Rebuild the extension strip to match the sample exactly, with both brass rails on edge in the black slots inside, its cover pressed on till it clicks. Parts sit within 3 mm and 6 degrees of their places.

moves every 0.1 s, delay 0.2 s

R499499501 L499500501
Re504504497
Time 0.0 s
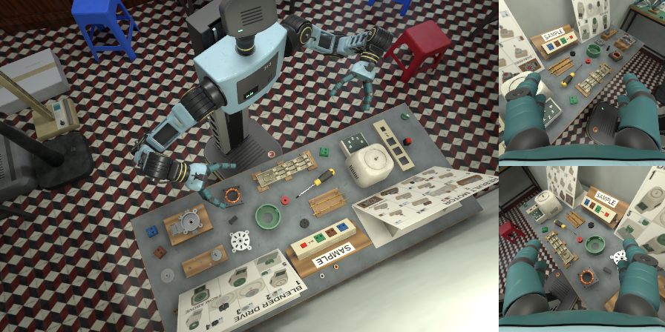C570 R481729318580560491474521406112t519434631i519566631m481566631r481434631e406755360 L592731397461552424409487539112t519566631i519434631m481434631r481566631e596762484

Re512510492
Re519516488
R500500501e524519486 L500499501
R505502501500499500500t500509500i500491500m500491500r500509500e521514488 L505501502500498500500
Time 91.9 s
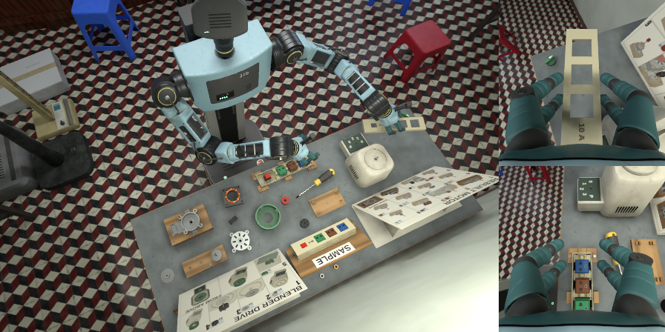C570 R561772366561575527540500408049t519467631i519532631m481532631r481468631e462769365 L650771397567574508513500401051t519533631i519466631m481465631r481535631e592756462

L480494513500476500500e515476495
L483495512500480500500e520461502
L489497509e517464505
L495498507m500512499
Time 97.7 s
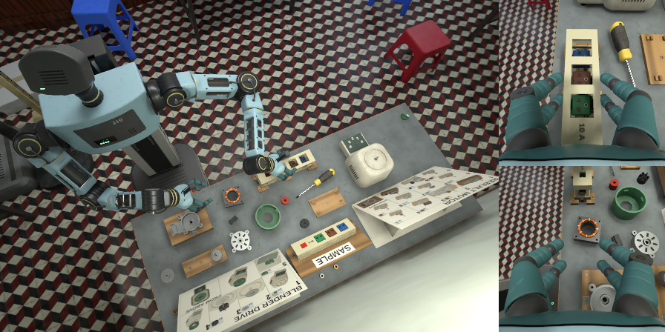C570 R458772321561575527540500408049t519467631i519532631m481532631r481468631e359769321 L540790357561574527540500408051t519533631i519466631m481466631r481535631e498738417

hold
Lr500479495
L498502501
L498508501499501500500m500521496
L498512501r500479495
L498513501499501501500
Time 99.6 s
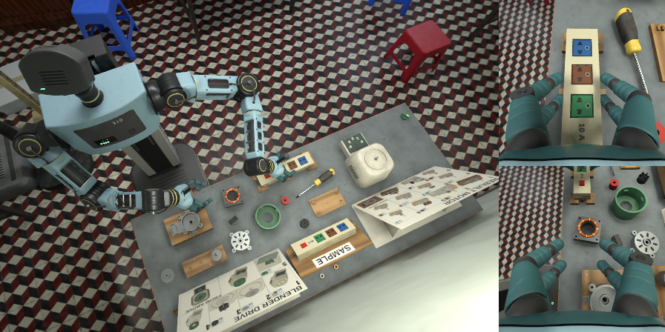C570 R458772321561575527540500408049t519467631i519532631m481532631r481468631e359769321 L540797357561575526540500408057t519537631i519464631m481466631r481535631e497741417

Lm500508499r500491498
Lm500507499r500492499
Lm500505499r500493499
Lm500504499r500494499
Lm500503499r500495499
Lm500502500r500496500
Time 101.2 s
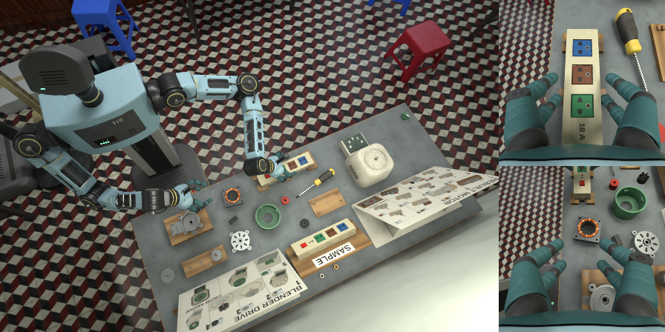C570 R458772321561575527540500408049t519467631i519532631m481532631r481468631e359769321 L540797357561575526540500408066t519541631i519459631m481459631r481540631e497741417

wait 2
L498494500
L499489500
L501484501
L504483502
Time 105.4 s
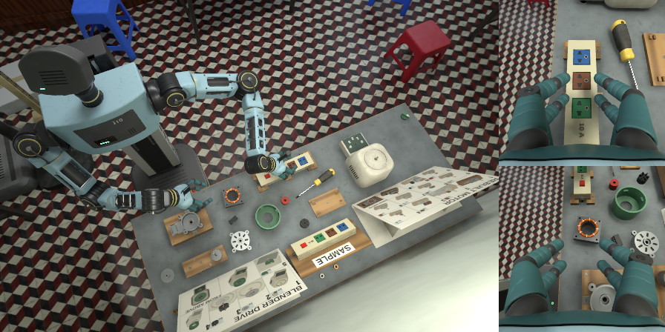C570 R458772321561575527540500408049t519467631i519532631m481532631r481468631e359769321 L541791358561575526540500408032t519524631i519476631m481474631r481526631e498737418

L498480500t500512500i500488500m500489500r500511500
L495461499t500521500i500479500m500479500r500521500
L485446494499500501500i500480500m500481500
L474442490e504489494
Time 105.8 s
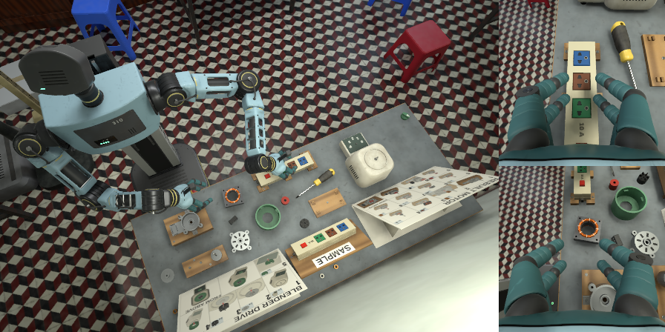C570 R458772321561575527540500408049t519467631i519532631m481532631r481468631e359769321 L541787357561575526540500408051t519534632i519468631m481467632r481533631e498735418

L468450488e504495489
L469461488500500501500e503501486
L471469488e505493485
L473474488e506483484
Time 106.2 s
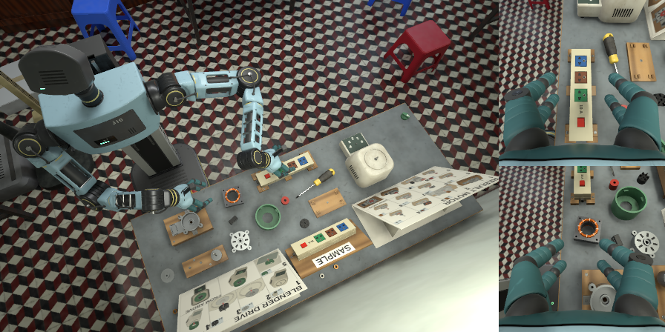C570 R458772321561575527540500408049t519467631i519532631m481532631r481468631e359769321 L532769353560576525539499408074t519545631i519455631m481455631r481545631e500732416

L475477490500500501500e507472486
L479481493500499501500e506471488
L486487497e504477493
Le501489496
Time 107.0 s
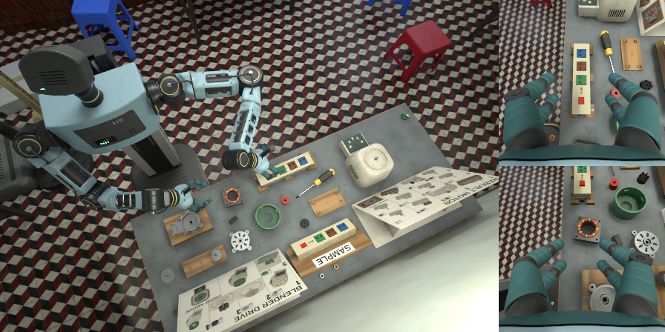C570 R458772321561575527540500408049t519467631i519532631m481532631r481468631e359769321 L523762350559576526540500408075t519545631i519455631m481455631r481545631e502722411

hold
hold
hold
hold
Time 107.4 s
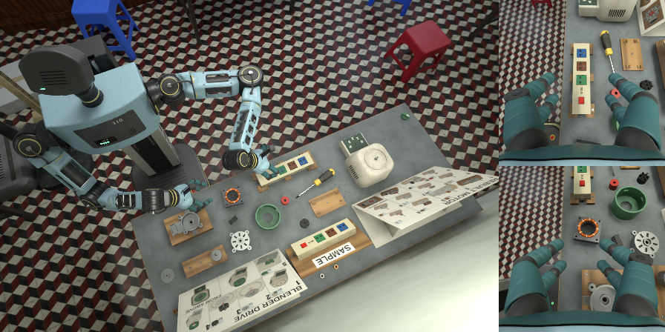C570 R458772321561575527540500408049t519467631i519532631m481532631r481468631e359769321 L523762350559577526540500408075t519545631i519455631m481455631r481545631e502722411

hold
hold
hold
hold
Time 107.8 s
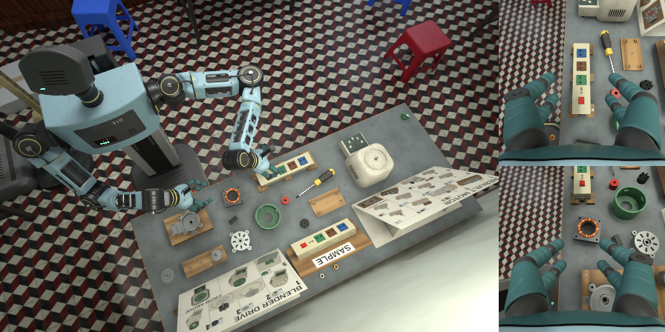C570 R458772321561575527540500408049t519467631i519532631m481532631r481468631e359769321 L523762350559577526540500408075t519545631i519455631m481455631r481545631e502722411

done
